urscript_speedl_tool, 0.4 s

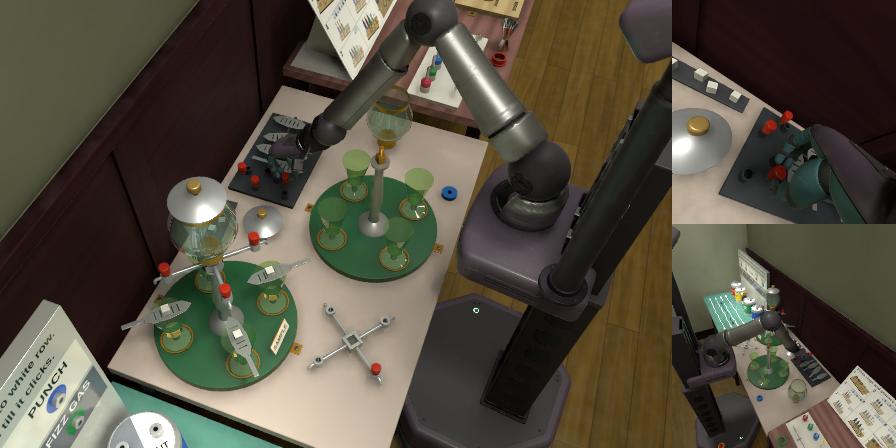R -101 1281 1084, 0 100 0, -89 0 46, 19, tips 15 31 125, 24 64 125, 7 64 125, -10 40 66, -21 39 60. Base. Camera 1335, 2 81 59, 100 -2 0

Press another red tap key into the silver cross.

speedl(in_tool([-0.001, -0.001, 0.002, 0.00, 0.00, 0.00]), a=5)
rq_move(254)
set_thumb([-0.002, 0.000, 0.000])
set_index([0.000, -0.014, 0.000])
set_middle([0.000, 0.000, 0.001])
set_ring([0.000, 0.000, 0.000])
set_little([0.000, 0.000, 0.000])
set_base([0.000, 0.000, 0.000])
